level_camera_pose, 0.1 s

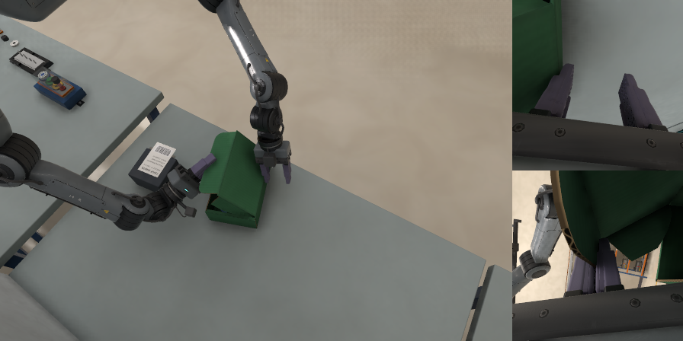R -179 762 457, 79 -24 56, 34 94 -7, 6. L 3 855 443, 12 92 -37, 96 -20 -19, 55. Base. Camera 932, -6 87 48, 100 7 0
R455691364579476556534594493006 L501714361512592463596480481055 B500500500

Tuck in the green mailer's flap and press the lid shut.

R456692364579476556534594493046 L500714361512592462596479481056
